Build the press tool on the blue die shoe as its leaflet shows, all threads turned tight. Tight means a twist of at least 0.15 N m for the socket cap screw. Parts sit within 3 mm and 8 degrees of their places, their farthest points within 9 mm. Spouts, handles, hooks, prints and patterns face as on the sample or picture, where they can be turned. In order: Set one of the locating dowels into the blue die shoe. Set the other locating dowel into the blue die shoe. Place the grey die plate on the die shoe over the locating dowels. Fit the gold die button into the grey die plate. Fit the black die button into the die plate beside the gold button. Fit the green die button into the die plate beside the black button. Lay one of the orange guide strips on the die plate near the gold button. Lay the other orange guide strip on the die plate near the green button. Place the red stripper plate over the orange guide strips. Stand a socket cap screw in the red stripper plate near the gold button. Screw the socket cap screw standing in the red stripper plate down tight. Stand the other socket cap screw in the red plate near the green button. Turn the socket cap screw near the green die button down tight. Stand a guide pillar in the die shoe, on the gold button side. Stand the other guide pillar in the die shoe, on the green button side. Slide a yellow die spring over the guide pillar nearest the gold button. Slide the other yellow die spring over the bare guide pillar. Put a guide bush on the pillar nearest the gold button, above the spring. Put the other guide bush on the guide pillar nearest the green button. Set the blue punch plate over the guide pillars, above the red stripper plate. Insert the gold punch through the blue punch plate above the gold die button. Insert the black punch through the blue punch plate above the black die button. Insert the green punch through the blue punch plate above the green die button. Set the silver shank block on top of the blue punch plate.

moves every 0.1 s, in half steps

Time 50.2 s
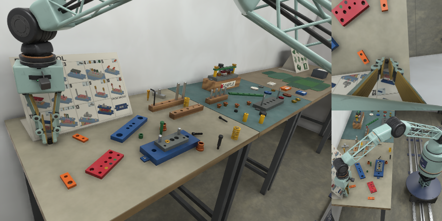C524 R417602405500600500411500455015e526477383

R516462500500504500500
R551450503500514500500
R586454508500526498500
R614460511498532498500
R627468511498536498500
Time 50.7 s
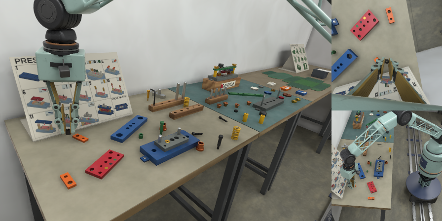C524 R436592407497600501404498473015e538456383

R633476510497538496500
R633478510499540494500
R633480510499540492500
R633480512499538492500
R633480514499538494500
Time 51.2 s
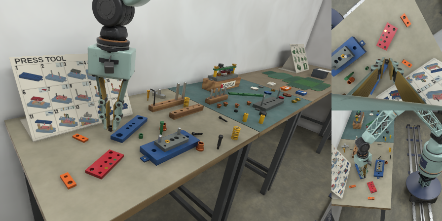C524 R467587409497600501400497505015e560431383

R633480512499540494500
R633482510499540494500
R633484512497538492500
R633492512497538494500
R629502513499538494500
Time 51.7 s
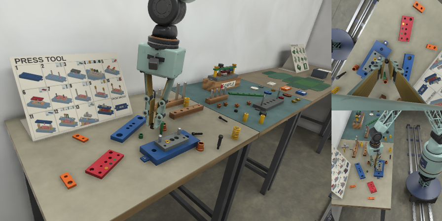C524 R505583412497600500409497542015e582414384

R608526509499532494500
R582544507499524494500
R543548504499514494500
R516534502
R500518502501500496500
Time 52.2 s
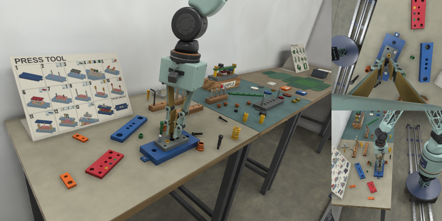C524 R519591413499600500417499555015e586412387

R498508500
hold
hold
hold
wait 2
R500502500
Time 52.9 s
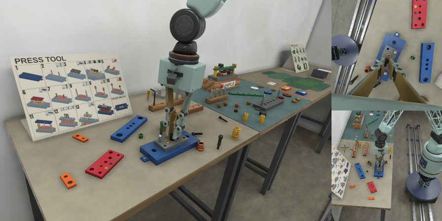C524 R519592413500600501416500555015e585413387

R500504500
R500510500
R500512500
hold
hold
R500502500500500500514
